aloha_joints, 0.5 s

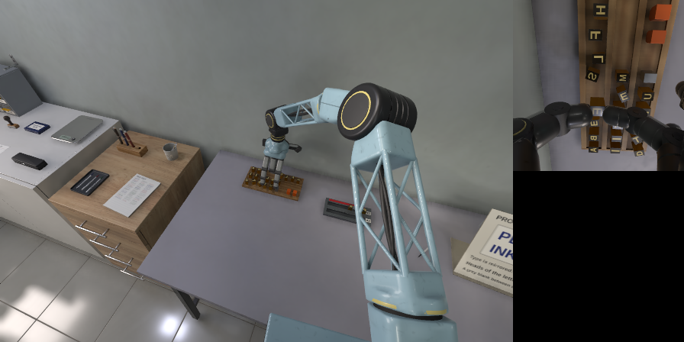R joints -10 60 26 73 -30 53 -132, 815 340 827, 2 -1 -100, -100 9 -2, 10, tips 0 -19 158, 30 99 174, 0 15 161, -30 99 175. Torso joints 493. Camera 17 224 1645, 67 17 -72, 25 -97 0
[-0.171, 1.048, 0.460, 1.275, -0.527, 0.918, -2.306, 0.07, 0.000, -0.019, 0.158, 0.030, 0.099, 0.174, 0.000, 0.015, 0.161, -0.030, 0.099, 0.175, 0.493]

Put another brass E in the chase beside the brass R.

[-0.022, 0.883, 0.431, 1.590, -0.577, 0.742, -2.320, 0.00, 0.000, -0.014, 0.155, 0.030, 0.095, 0.176, 0.000, 0.007, 0.157, -0.030, 0.094, 0.176, 0.493]
